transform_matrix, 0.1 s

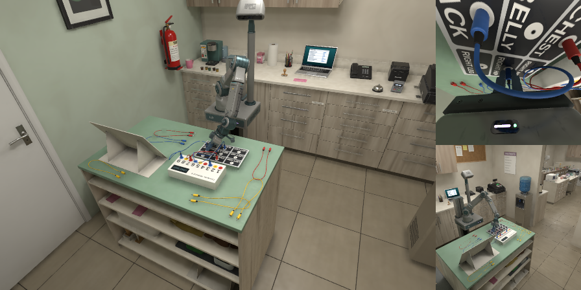R 536 116 47, 25 -56 -79, 91 42 0, 12. Base. Camera 1626 830 996, -70 -41 -58, -47 88 -6
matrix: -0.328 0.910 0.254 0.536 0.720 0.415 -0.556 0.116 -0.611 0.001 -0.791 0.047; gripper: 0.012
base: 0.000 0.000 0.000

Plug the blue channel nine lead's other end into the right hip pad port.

matrix: -0.327 0.910 0.256 0.537 0.720 0.416 -0.555 0.115 -0.612 0.003 -0.791 0.048; gripper: 0.022
